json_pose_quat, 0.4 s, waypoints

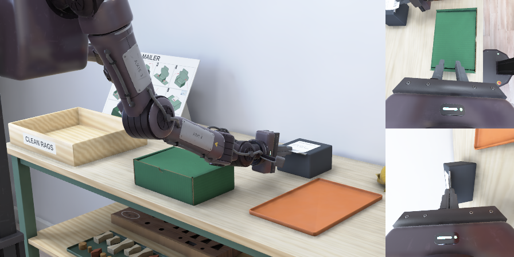R 705 -214 82, 98 -2 -20, -20 0 -98, 0. L 465 67 145, 13 -58 -81, -99 2 -17, 27. Base. Camera -669 -1229 631, 68 68 -27, 70 -71 -4
{"right": {"position": [0.705, -0.214, 0.082], "rotation": [0.444, -0.543, 0.552, -0.451], "gripper": 0.000}, "left": {"position": [0.465, 0.067, 0.145], "rotation": [0.158, 0.648, -0.695, 0.268], "gripper": 0.027}, "base": [0.000, 0.000, 0.000]}

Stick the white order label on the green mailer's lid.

{"right": {"position": [0.702, -0.213, 0.142], "rotation": [0.395, -0.579, 0.588, -0.404]}, "left": {"position": [0.466, 0.067, 0.145]}}
